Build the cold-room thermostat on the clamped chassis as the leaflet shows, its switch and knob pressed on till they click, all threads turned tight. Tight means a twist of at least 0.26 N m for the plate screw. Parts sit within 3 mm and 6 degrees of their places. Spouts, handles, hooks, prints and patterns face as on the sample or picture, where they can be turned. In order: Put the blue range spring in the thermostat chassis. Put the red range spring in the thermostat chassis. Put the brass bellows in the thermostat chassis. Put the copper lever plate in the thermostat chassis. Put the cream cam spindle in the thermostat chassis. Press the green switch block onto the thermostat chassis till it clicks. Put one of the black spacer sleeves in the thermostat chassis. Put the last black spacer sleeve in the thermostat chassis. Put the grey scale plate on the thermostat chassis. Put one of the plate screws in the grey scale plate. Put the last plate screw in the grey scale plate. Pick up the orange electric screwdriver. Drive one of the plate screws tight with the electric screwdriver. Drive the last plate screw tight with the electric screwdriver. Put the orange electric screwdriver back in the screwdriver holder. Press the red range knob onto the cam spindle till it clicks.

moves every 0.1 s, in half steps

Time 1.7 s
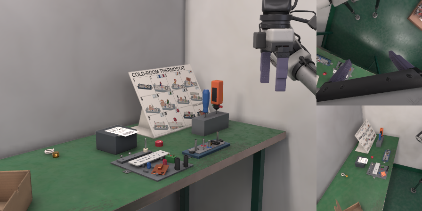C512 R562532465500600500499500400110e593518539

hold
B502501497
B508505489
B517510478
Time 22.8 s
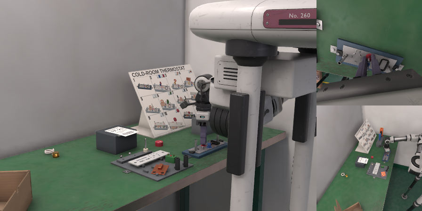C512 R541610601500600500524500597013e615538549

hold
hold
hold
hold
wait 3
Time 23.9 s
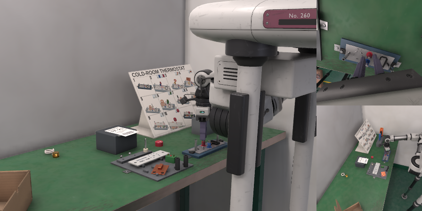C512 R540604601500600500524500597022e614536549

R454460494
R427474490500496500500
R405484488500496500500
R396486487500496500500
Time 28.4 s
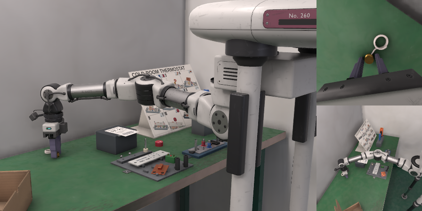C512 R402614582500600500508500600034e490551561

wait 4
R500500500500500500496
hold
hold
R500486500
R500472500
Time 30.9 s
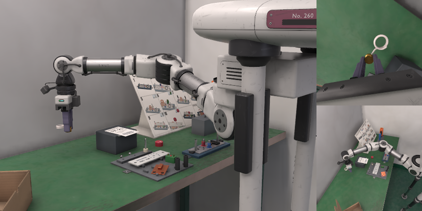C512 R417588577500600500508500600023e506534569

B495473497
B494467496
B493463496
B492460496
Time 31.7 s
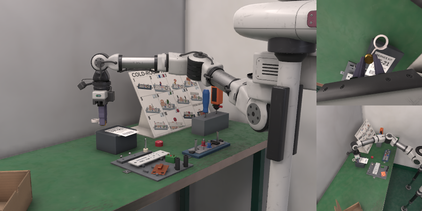C512 R446588598500600500510500599023e535534588

B492463496
B493467496
B494472497
R500500500502498499500 B496477498
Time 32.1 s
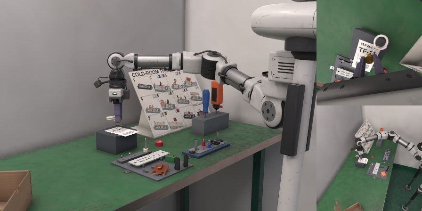C512 R459588607500600500511500599023e548534596

B497484499
B499491499
hold
hold
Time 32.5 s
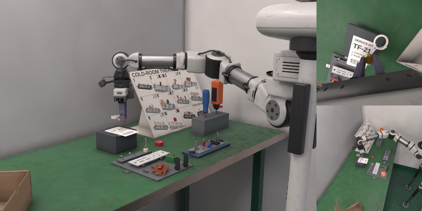C512 R462588609500600500511500599023e552534599

hold
hold
hold
R513500497
R528502493498498501500
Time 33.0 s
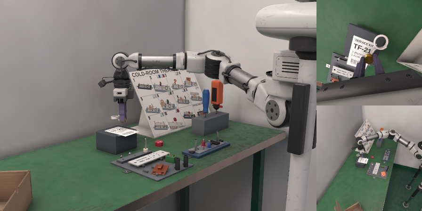C512 R463588609501600500511500599023e553534599

R555502488
R577504484500496500500
R596504478500496500500
R605506476500494500500
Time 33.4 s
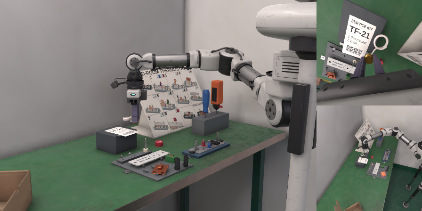C512 R477589606500600500508500600023e568531605

R609506475
R610508477499496498500
R609508475499494498500
R609506475500494500500
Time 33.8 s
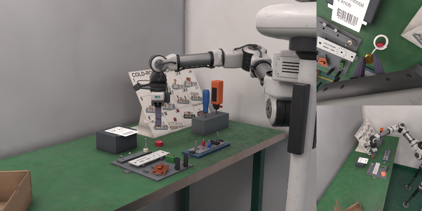C512 R499591601500600500505500600023e590529607

R609506475500494500500
R609506478
R609508478499496498500
R605510476499494498500
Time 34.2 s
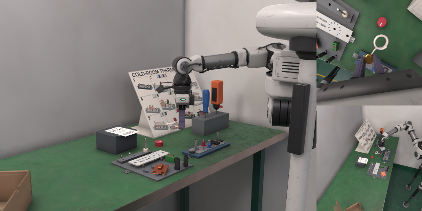C512 R522593596500600500501500600023e612527604

R589518479
R568528486500496500500
R542540491
R522546495
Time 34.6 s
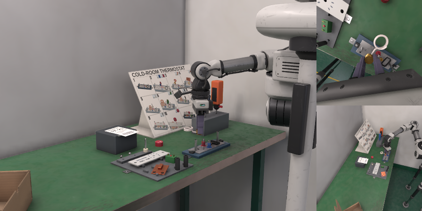C512 R536598593500600500498500600023e627530600

R509542498
R503530500
R500514500
hold
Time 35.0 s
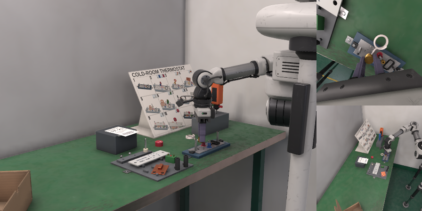C512 R538605593500600500498500600023e627533601

hold
R500500500
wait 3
R499506498
R496512498
R496516498
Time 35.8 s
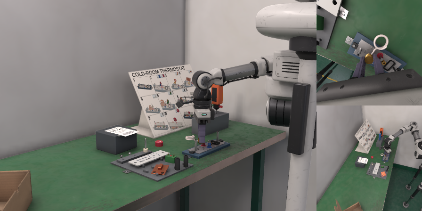C512 R537606592500600500498500600023e627533602

R496514498
R496514498
R499514498
R500512500
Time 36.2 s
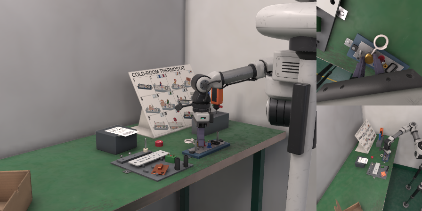C512 R537609592500600500498500600023e625534602

R500508500
R500504500
hold
hold
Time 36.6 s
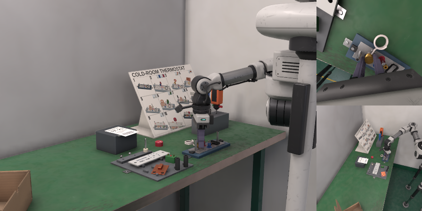C512 R537610592500600500498500600023e625535603

hold
R500500500500500500510
R500500500500500500509
hold
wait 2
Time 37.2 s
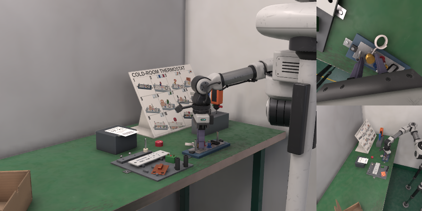C512 R537610592500600500498500600032e625535603

hold
hold
hold
R500490500500498500500
R500476500500494500500
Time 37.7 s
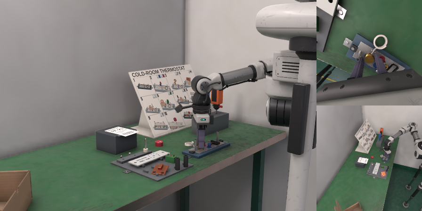C512 R537610592500600500498500600032e625535603

R500458500500484500500
R497450497500476500500
R486456483500472500500
R474472465500468500490
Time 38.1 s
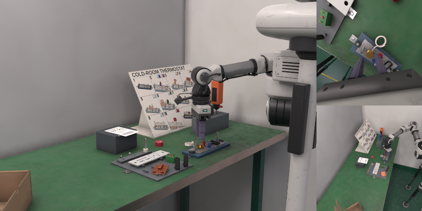C512 R536601591500600500484500599032e625531602

R457488445500460500500
R445498429500452500500
R437502420500448500500
R434504417500448500500
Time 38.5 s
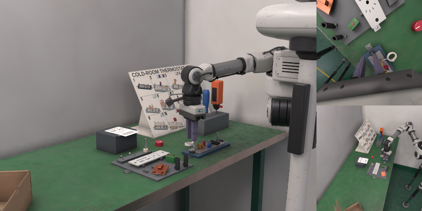C512 R525599577500600500453500588022e610531606

R436504415500448500500
R436504418498448501500
R436504418498446501500
R436504418498446501500
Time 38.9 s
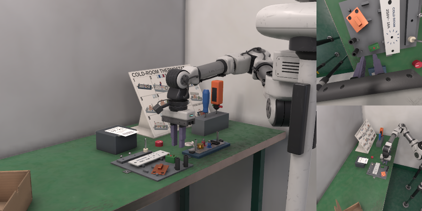C512 R512600560500600500424500565022e588532608

R437502420500448500500
R442504426500454500500
R455516441498466501500
R469528458498478501500
